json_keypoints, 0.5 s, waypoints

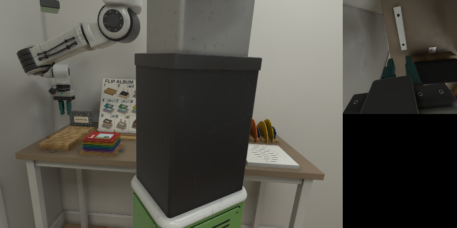R 879 146 64, 0 -1 -100, -49 -87 1, 26. Base. Camera -393 229 372, 83 -50 -25, -51 -86 4
{"arm": {"points": [879.3, 146.9, 184.1, 890.0, 166.4, 63.9, 867.5, 126.1, 64.3]}, "base": [0.0, 0.0, 0.000]}

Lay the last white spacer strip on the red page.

{"arm": {"points": [917.1, 107.9, 134.1, 928.8, 127.8, 14.1, 906.2, 87.6, 14.1]}, "base": [0.1, 0.1, 0.000]}
